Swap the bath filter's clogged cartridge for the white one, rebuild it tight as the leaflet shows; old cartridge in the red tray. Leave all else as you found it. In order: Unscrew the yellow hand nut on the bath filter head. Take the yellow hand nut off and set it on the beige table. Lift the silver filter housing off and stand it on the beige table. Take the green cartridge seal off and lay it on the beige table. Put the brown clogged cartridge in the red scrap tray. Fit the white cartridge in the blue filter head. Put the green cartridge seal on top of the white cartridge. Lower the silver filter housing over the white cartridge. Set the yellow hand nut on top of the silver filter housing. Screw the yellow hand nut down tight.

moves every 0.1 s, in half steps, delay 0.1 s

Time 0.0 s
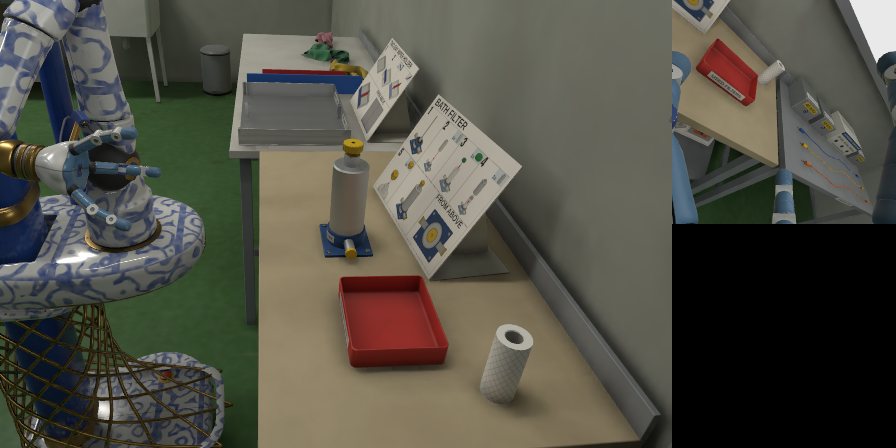C533 R426603438600506494497464407142t500418647i571541647m429541647e390541492

hold
R500494500
R500482500e500482500
R500466500e500464498
R500452500e500456502
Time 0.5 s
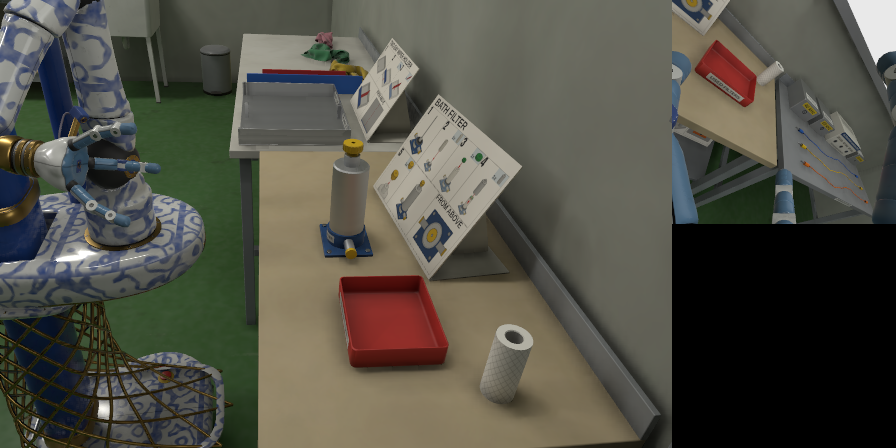C533 R426600438600506494497464407142t500418647i571541647m429541647e390540493

R500448500e503456508
R500452500e502458504
R500456500e500458502
R502458500e500458500
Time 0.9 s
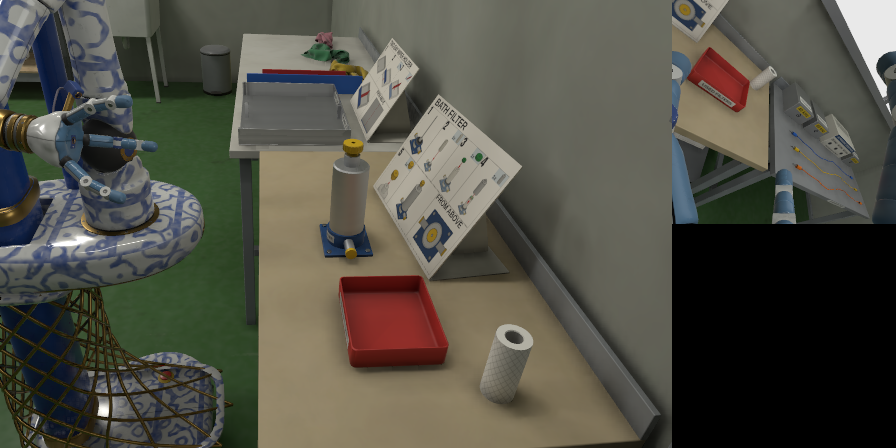C533 R425589438600507494497464407142t500418647i571541647m429541647e391531494

R502462500e498458496
R500474500e494460487
hold
hold
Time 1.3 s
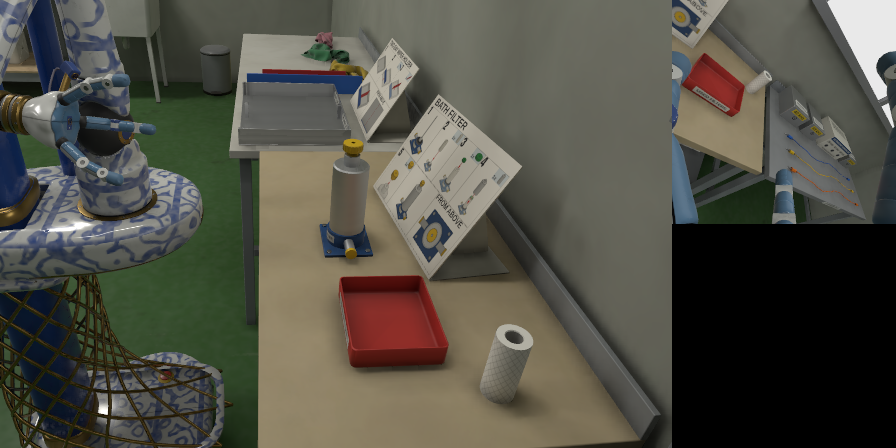C533 R426582438600506494497464407142t500418647i571541647m429541647e390522493

hold
hold
hold
B500499500
B501493500
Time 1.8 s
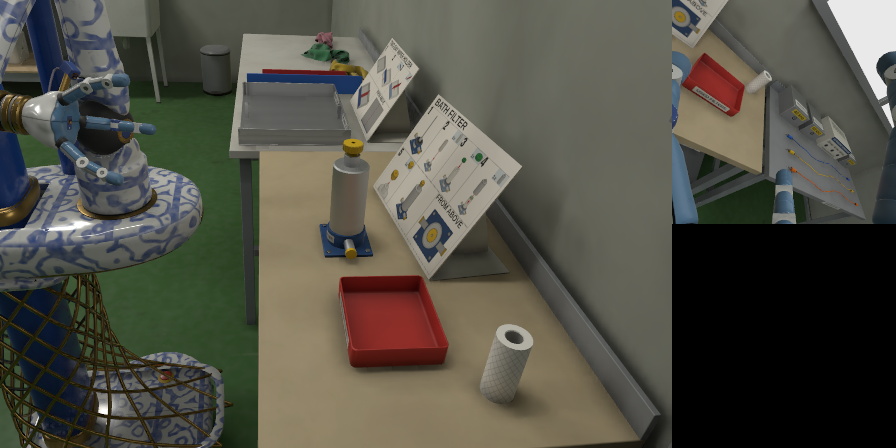C533 R426583438600506494497464407142t500418647i571541647m429541647e390521492

B503484500
B504474500
B506466500
B507458500
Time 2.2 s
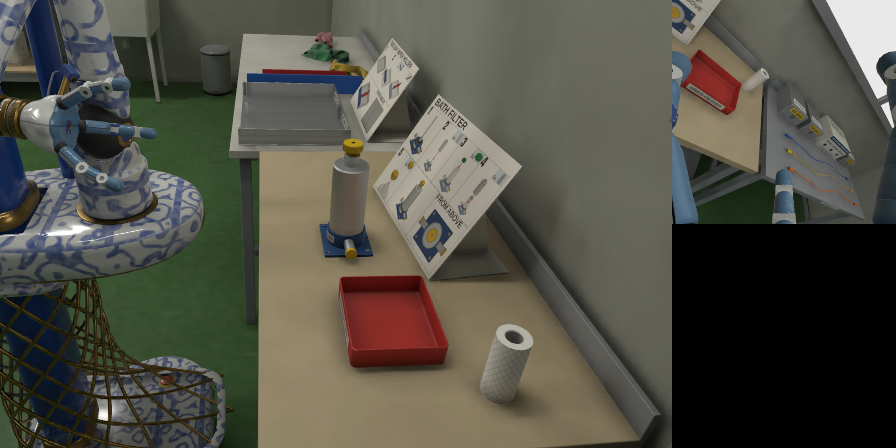C533 R428583432600506494497464407142t500418647i571541647m429541647e392521486

B508452500
B508448500
R500500498 B509446500
B509445500
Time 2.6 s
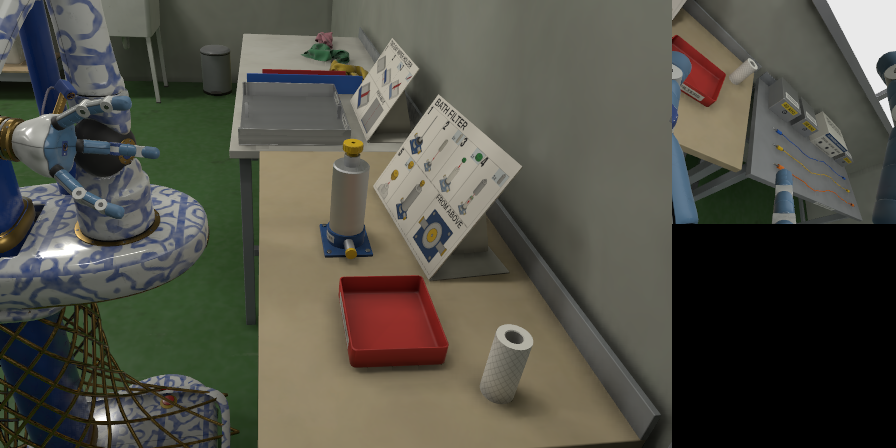C533 R434583413600506494497464407142t500418647i571541647m429541647e399521467

B509447500
B508451500
B507456500
B506464500
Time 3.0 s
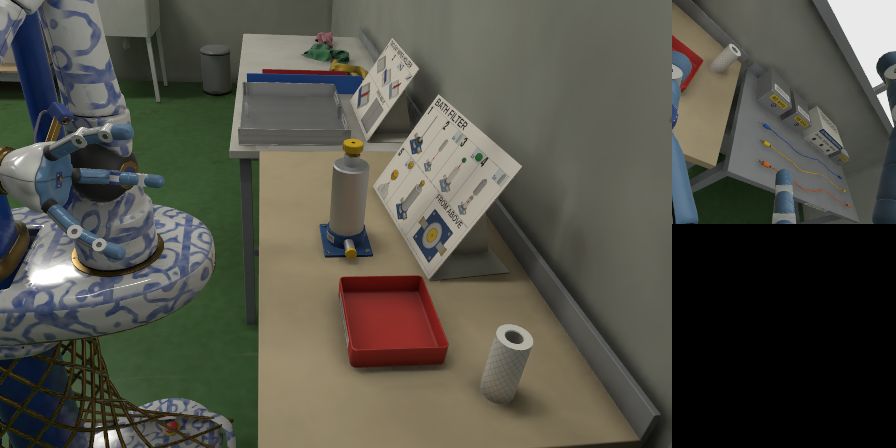C533 R442583391600506494497464407142t500418647i571541647m429541647e407521445

B505472500
B503481500
hold
hold
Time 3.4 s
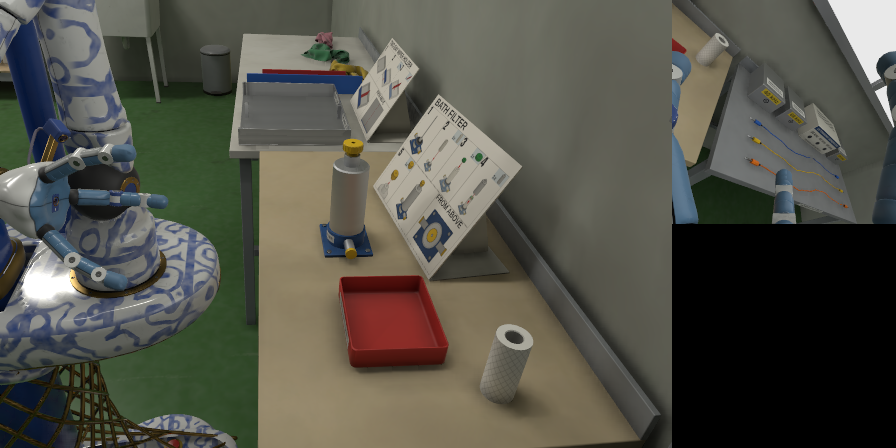C533 R446583379600507494497464407142t500418647i571541647m429541647e411521433

hold
hold
hold
hold
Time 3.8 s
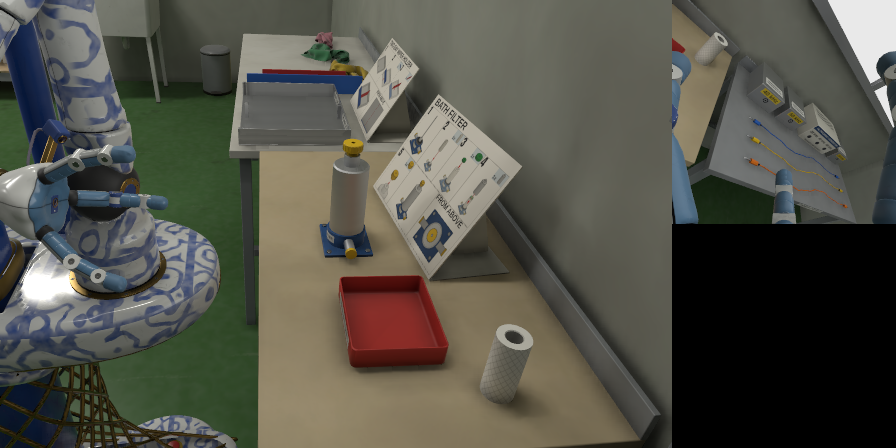C533 R446583379600506494497464407142t500418647i571541647m429541647e411521433

R519506506525484507500t500502500i498499500m502499500
R542514512550468517500t500508500i493496500m507496500
R560520516568460531500t500512500i490494500m510494500
R569524523577458544500t500511500i491495500m509495500
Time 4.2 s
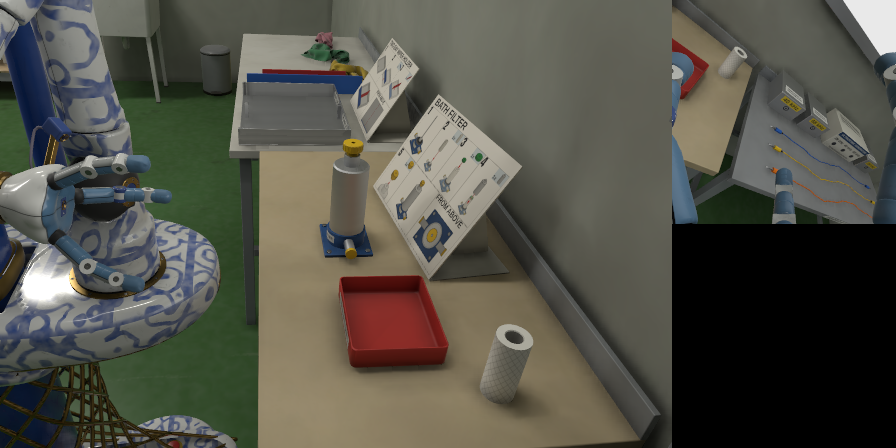C533 R450584380599512508510482402140t500422647i568539647m432539647e411521430

R574526530579460556500t500508500i491495500m509495500
R578528534572462567500t500506500i491495500m509495500
R583530539561468578500t500505500i491495500m509495500
R588532547550476587500t500506500i491495500m509495500
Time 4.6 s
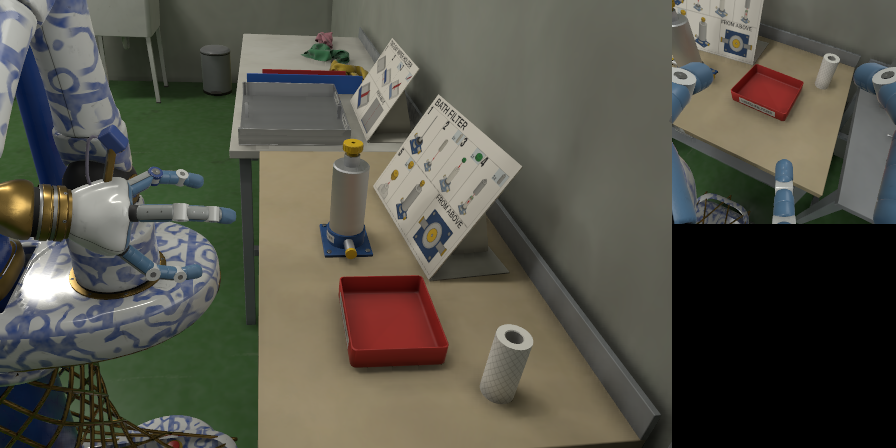C533 R465591388580533550533546417113t500434647i555532647m445532647e413522422

R595532558537482595500t500507500i491495500m509494500
R600530567521488600500t500507500i491494500m509494500
R602528581503496600500t500508500i490494500m510494500
R601526596488504594500t500508500i490494500m510494500e557512484
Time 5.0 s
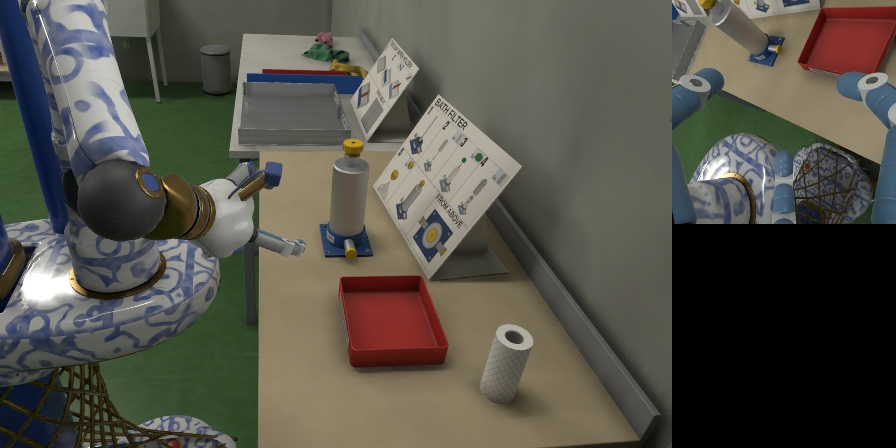C533 R484598400537557573497579439091t500443647i545526647m456525647e421524414

R596520606473510581500t500508500i490495500m510495500
R589516613463514568500t500508500i495497500m505497500
R580510622458518553500t500510500i496498500m504498500
R570506627454520539500t500503499i495497498m505497498
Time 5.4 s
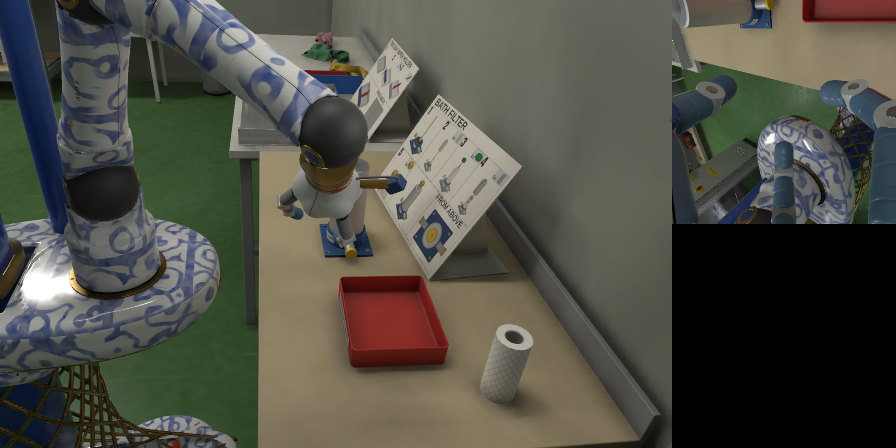C533 R503604422495579561450551430068t500453647i534520647m466519647e435527412

R557502635455520527500t500513497i482489494m518489494
R547500638456522517500t500504500i501500500m499500500
R535494639459522509500t500501500i504502501m496502501
R524492640462522500500t500499501i509505502m491505502
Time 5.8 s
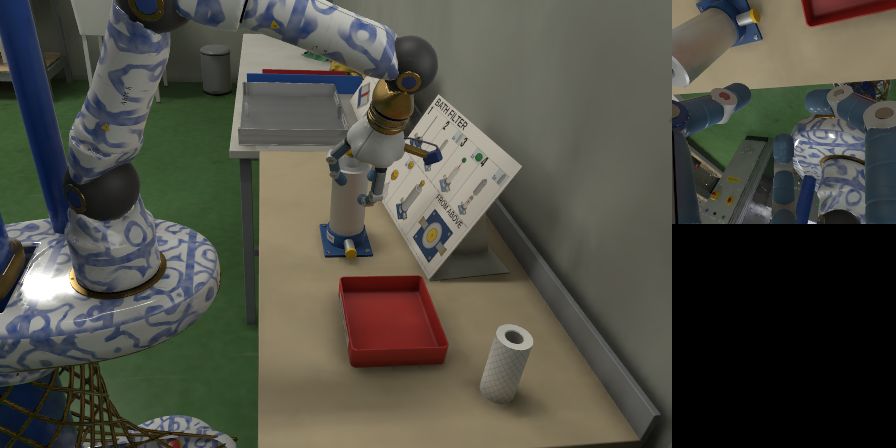C533 R516605449481593533431512428044t500464645i524513644m477513644e449530421

R512488644467522492500e523510566
R503488638471522489500e516510569
R496490611479516488500e495502587
R491492585487512489500e469494602
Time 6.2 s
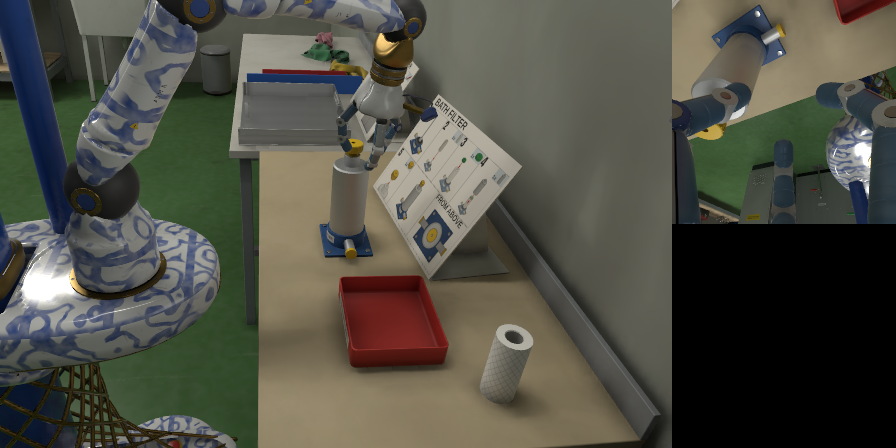C533 R519603479487599511420496440057t500463646i532518646m468518646e455533436

R488488572491510489500e455498606
R488488570491510489500e453506604
R487488568491510487500e451512600
R486488560493508489500e455514585
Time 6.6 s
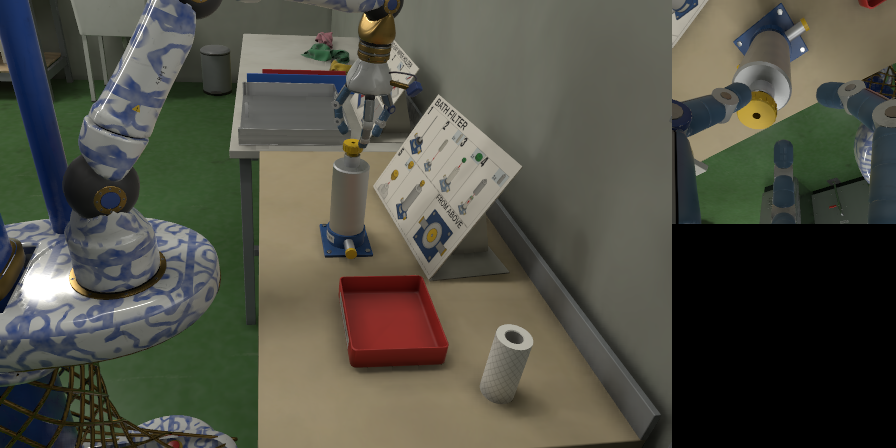C533 R517602495495600503415497447058t500463646i532518646m468518646e448533459

R490492533e471510549
R499498508500500496500e490504515
R502500498
hold
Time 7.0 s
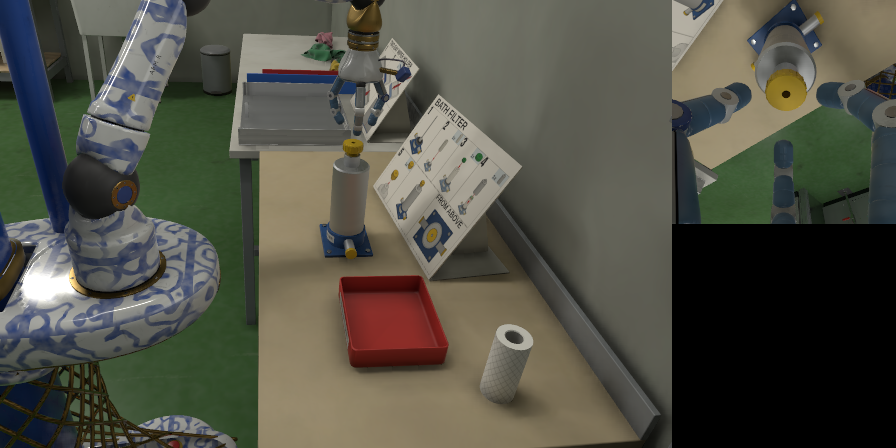C533 R516600503500600500413500450058t500463646i532518646m468518646e442535470

R498506500
R498530498
R494552499
R492556501500498500500
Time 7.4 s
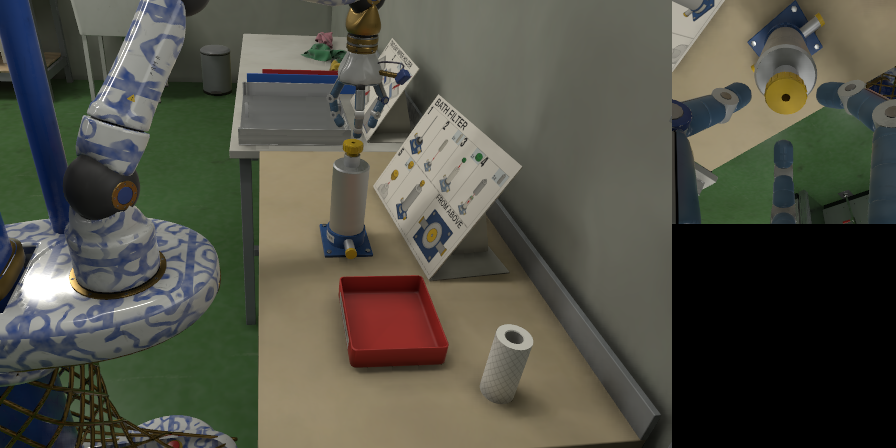C533 R516603503500600500413500450058t500463646i532518646m468518646e442535470

R494546501
R498524498
R500506498500500500500
hold
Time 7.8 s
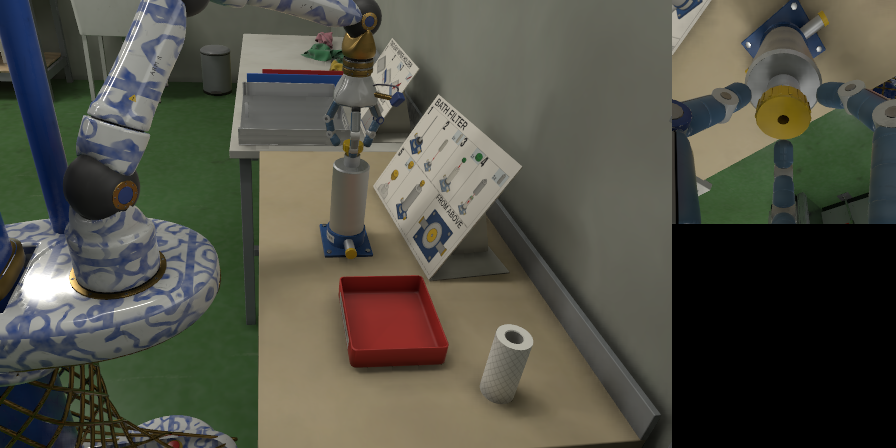C533 R514613503500600500414500449058t500463646i532518646m468518646e441535471

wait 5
Rt500503500i497499500m503499500
Rt500505500i496498500m504498500
hold
Rt500505500i497498500m503498500
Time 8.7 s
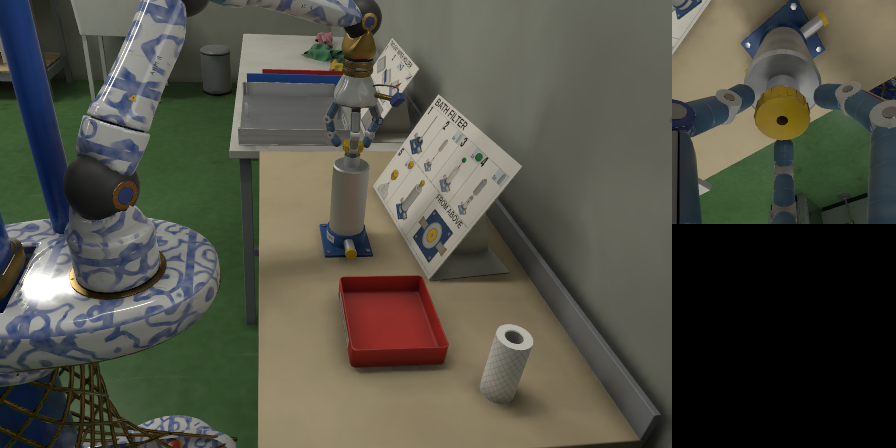C533 R514612503500600500414500449051t500467646i529517646m471517646e441535471

Rt500504500i497498500m503498500
Rt500504500i497498500m503498500
Rt500499500i497498500m503498500
Rt500499500i497498501m503498501
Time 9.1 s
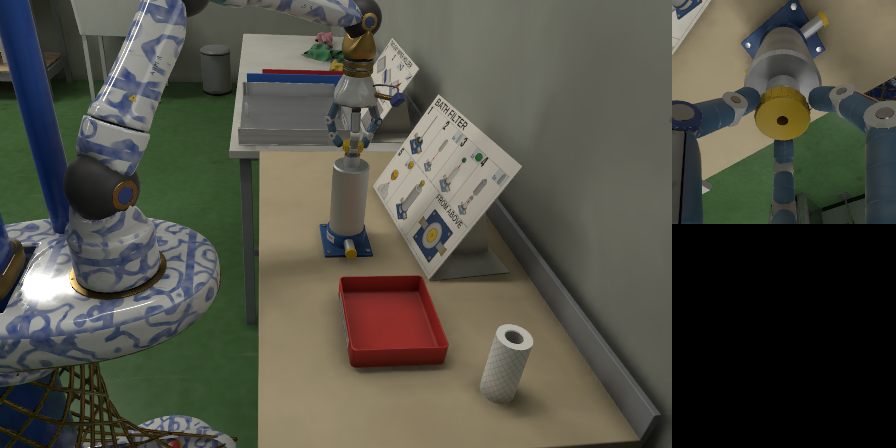C533 R514612503500600500414500449043t500471647i526515646m474515646e441535471

Ri497498501m503498501
Ri496498500m504498500
Ri495497500m505498500
Rt500501500i497499499m503499499
Rt500514495i482490491m517490491
Rt500526489i469483480m530483480
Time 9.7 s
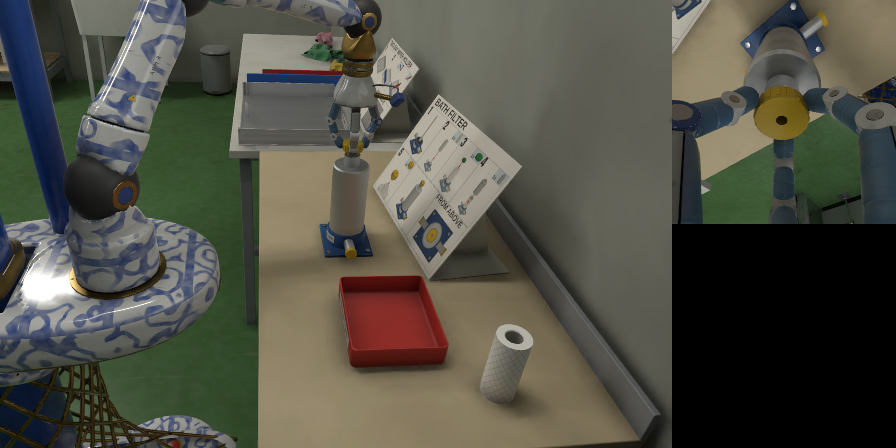C533 R514612503500600500414500449038t500470647i523513647m478512647e441535471

R500500500500486500500t500531484i463479472m537479472
R500498500500442500500
R500498500500402500500m536480473
R500498500498386500500
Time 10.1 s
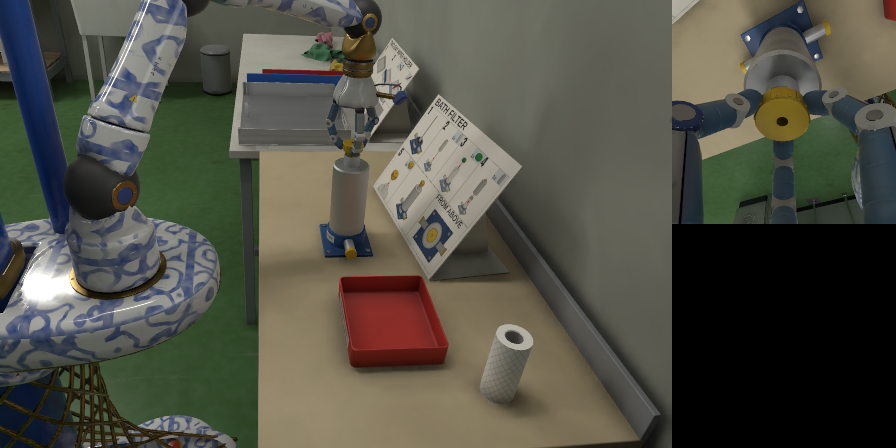C533 R514613503500600500432500427034t500473645i521513646m479512646e442535470

R500498500498382500500t500528485
R500498500500382502500
R498498500500384502500
R498498500500384500500
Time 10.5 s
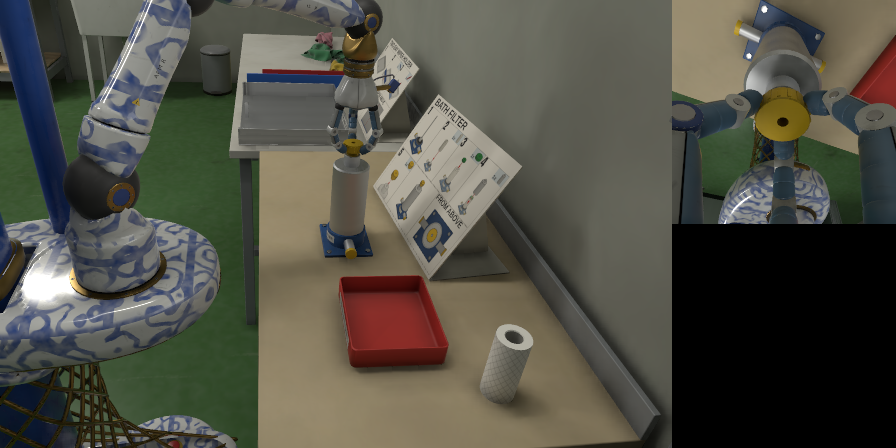C533 R515613503500600500513500401034t500473645i521513646m480512646e444534466

R498498500500382500500
R496498500500382502500
R496498500498382502500
R496498500498382500500
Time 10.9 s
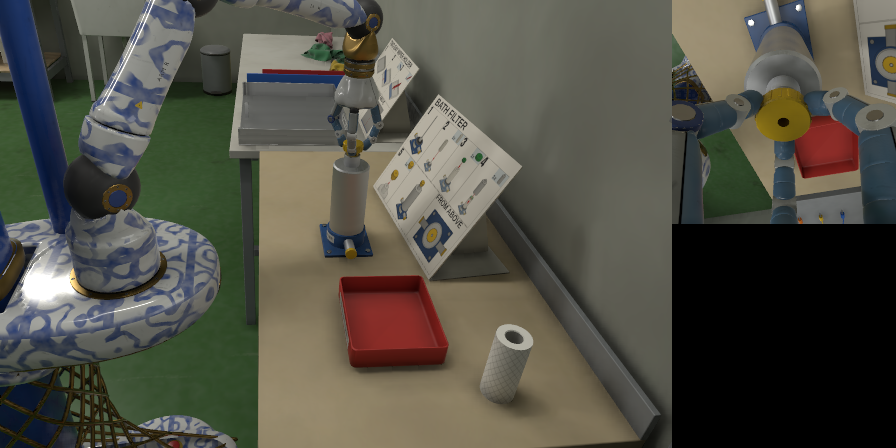C533 R515613503500600500585500447034t500474645i521513646m480512646e446534463

R496498500500384502500
R496498500500384502500
R494498501498384502500
R494498499498384502500
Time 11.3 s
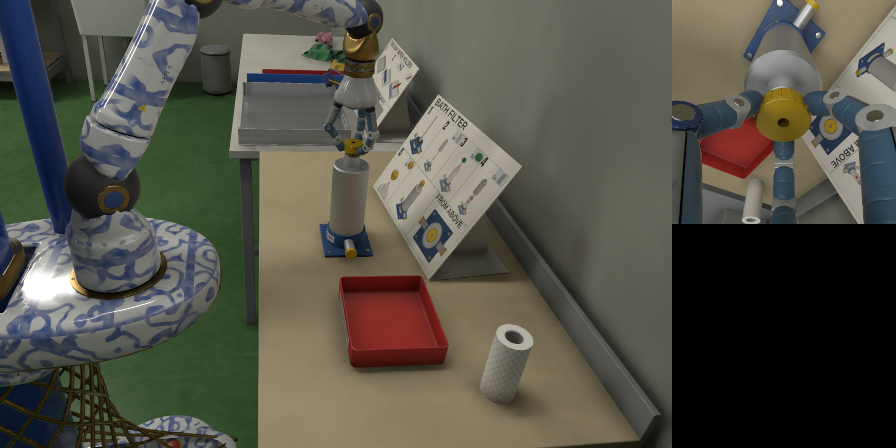C533 R515612503500600500595500531034t500474645i521514646m479512646e448533460

R494498499500382502500
R494498499500382500500t500527486i465477472m537480473
R494498499498382500500
R496498496498384500500
